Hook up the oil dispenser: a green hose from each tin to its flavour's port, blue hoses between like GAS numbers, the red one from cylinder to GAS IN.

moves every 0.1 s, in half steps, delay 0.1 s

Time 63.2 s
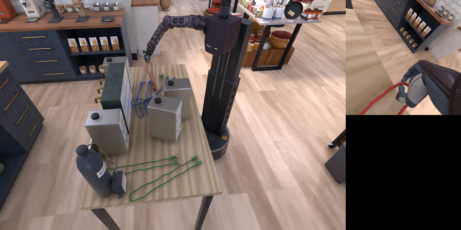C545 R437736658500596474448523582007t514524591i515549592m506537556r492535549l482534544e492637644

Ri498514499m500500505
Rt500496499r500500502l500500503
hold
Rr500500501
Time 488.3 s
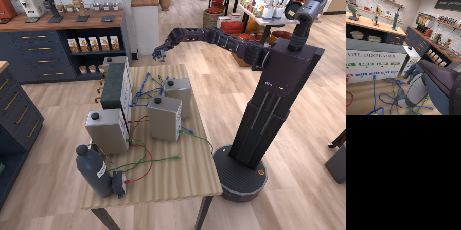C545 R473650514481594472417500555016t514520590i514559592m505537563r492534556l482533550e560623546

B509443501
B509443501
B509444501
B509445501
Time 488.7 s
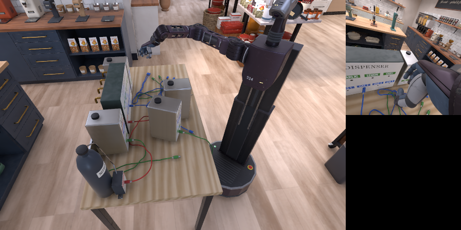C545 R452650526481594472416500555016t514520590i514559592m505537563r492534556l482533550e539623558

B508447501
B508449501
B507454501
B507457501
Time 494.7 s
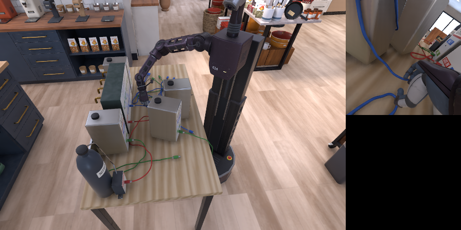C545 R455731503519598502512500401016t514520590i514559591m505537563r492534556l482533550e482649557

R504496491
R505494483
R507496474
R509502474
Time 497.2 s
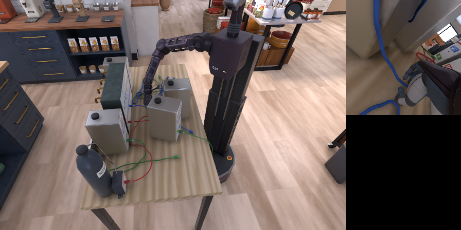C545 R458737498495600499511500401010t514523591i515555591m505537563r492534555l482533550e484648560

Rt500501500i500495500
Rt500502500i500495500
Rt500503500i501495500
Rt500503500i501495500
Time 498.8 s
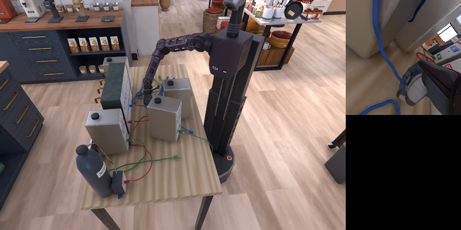C545 R458737498495600499511500401000t515531590i517541591m505537560r492534553l483533548e484648560

R500498500i501495497r500500498
R500492502m500500497r500500498l500500498
R497486505r500500498l500500498
R494478509500498498500m500500497r500500498
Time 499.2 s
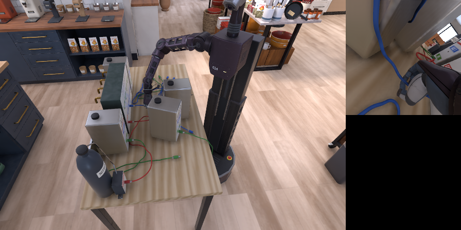C545 R458736499495600499511500401000t515532589i517540590m505537557r492534551l483533546e484648560

R491474516501498496500r500500498l500500498
R488474525503496493500m500500498r500500498
R485478529502492489500m500501498r500501498l500501499
R482480534502490487500
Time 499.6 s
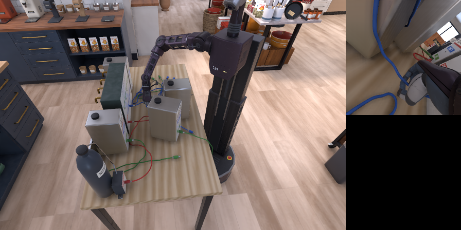C545 R456732503498600500513501401000t515532589i517540591m505537554r492534549l482533544e483644562

R484484536501490485500t500505499
R487486537502490487500r499501499l500501499
R489488537502490489500
R491492538502492491500
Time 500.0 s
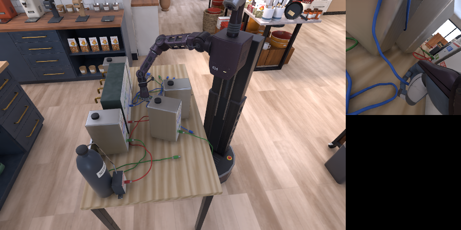C545 R453729511507600501520500402000t514533589i516541591m505538553r492535548l482534543e483642562

R493494540503492493500r500501499l500501500
R493496540503492493500
R492496534503492493500
R495496525501494496500
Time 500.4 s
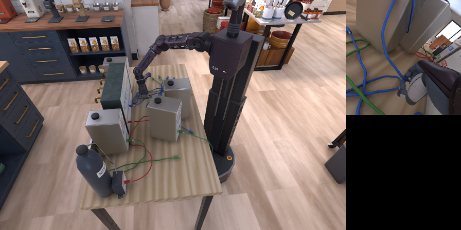C545 R451728519512599503526500403000t514533590i516541591m505538553r491536547l482535543e483643562

R499496516502496498500
hold
hold
hold
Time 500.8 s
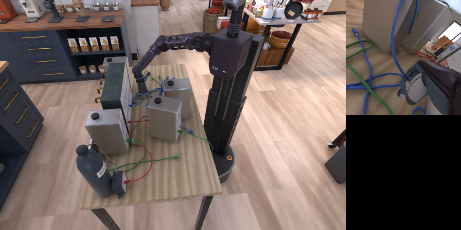C545 R450727522513599504528500404000t514533590i516541591m505538553r491536547l482535543e483643561

R501498506500502500500
R501496514
R501494524502506498500
R502492534502508498500
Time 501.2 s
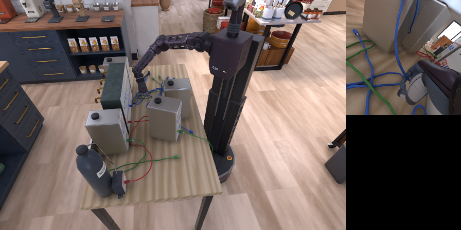C545 R450727524514599504527500404000t514533590i516541591m505538553r491536547l482535543e483643562

R502492540502508498500
R503492546501508496500
R503492548499510496500
R505492550499510496500
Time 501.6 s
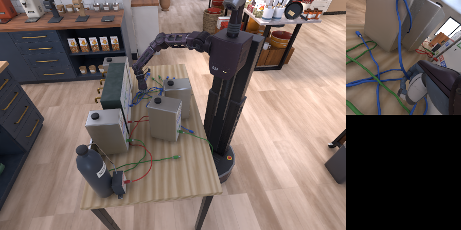C545 R450726531516599504521500402000t514534590i516542591m505539554r491536547l482535543e483639563

R508494551502510498500
R510494553501512496500
R510494553501512496500
R509496547500512498500
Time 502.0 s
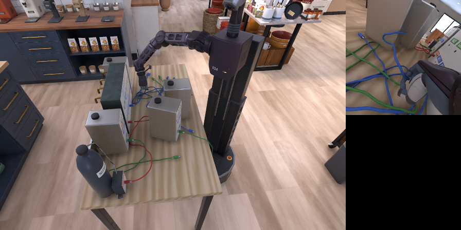C545 R450724540519598502513500401000t514534590i516542592m505539554r491536547l482535543e484636565

R509498537500508498500
R507498527
R507498517502502498500
hold
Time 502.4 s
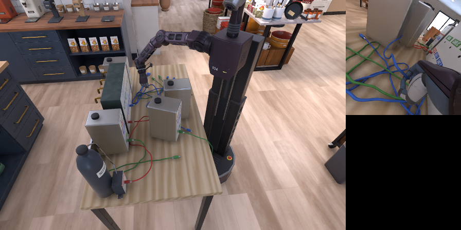C545 R450724546520598501508500400000t514534590i516542592m505539554r491536547l482535543e484635566

hold
hold
hold
hold
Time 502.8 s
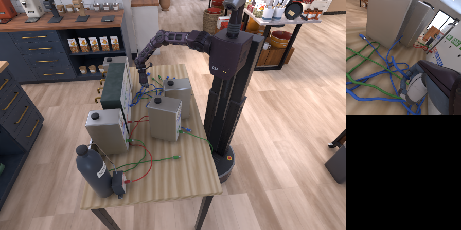C545 R451724546521598502508500400000t514534590i516542592m505539554r491536547l482535543e484635566

hold
hold
hold
hold
hold
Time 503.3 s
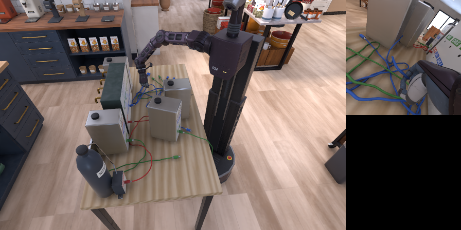C545 R451724546521598502508500400000t514534590i516542592m505539554r491536547l482535543e484635566

hold
hold
hold
hold
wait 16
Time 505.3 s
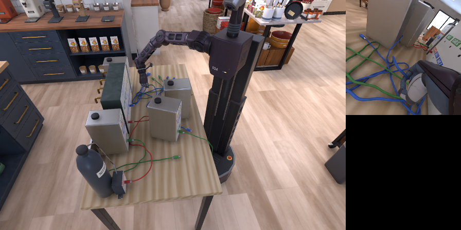C545 R451724546521598502508500400000t514534590i516542592m505539554r491536547l482535543e484635566

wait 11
R505504503500500502500
R504510499499500504500
R500518492499500506500
R497524482500500508500
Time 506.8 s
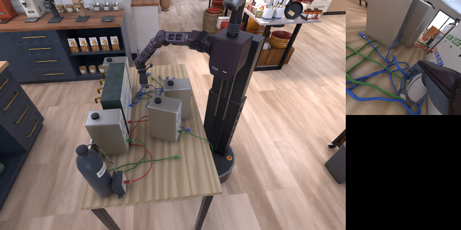C545 R450725546519598502508500400000t514534590i516542592m505539554r491536547l482535543e484636566

R495530474500500508500
R492534469499500506500
R492532467499500504500
R492528469499500504500
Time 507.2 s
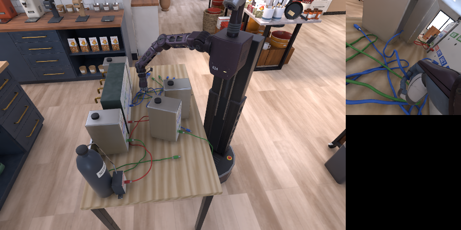C545 R448732541515599501508500400000t514534590i516542592m505538553r491536547l482535543e486642565

R495520476
R497512484
R498504490
R499500496
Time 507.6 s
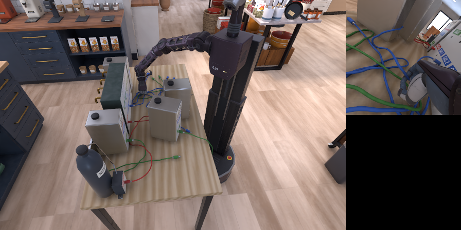C545 R447735537514599501508500400000t514534590i516542592m505538553r491536547l482535543e486649562

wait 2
Rt501503499
Rt500496503i499503502m500499502r500500501l500500501
Rt499481508i497520507m500500505r500499503l500499502
Rt498472509i497533508m500498506r500497506l501498506
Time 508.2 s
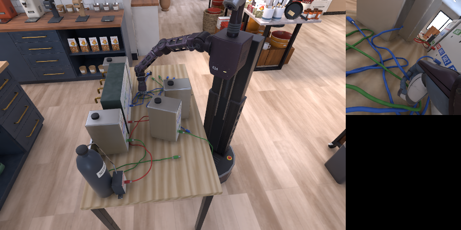C545 R447736537513599501508500400000t514533590i516542592m505538553r491536547l482535543e486649562

Rt499475506i497531506m500499507r500498507l500498504
Rt500483502i499519501m500500505r500499505
R504496497t500492500i499508499l500500501
R502486498i500504499r500500501l501500501
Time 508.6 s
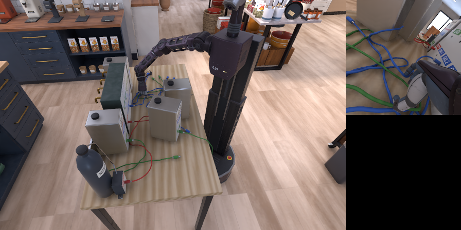C545 R447736537513599501508500400037t513506599i513575600m505536561r492534554l482533548e486649562

R500470500m500500501r500500501
R500450500i500501500l500500501
R504436499i500499500l500500501
R508430500500500498500l500500501
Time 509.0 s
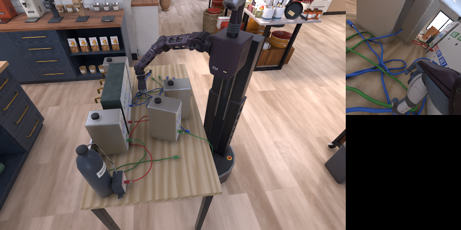C545 R447730537513599501508500400043t513502599i512578599m505537562r492534555l482533549e485643564

R514430497
R516430497
R516432497
R512442500
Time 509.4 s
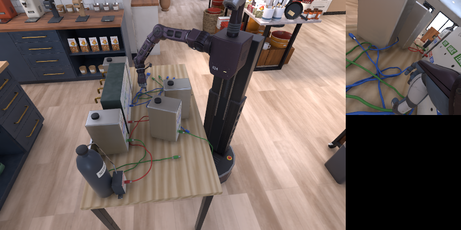C545 R449716537514599501508500400042t513502599i513577599m505537562r492534556l482533550e479622561

R508458500
R506476501
hold
hold
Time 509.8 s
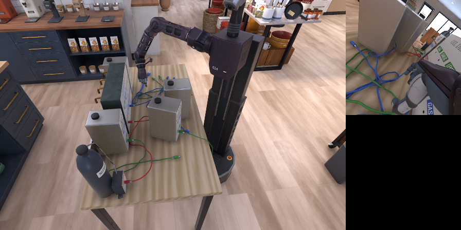C545 R450708537514599501508500400042t512502599i512577599m505537562r492534556l482533550e477611557

hold
hold
Re506508511
Re512510520
Re515512524
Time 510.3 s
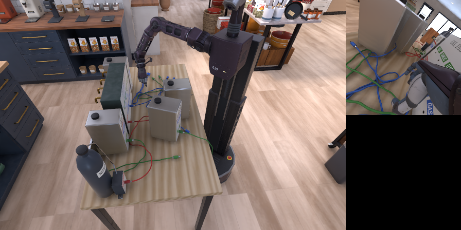C545 R450707537514599501508500400042t512502599i512577599m505537562r492534556l482533550e478611558

Re512514522
Re512514520
Re512512518
Re509512515
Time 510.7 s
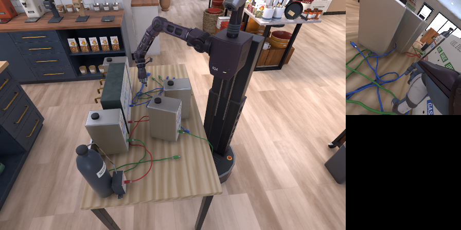C545 R450707537514599501508499400042t512502599i512577599m505537562r492534556l482533550e480613562

Re509510513
hold
hold
hold
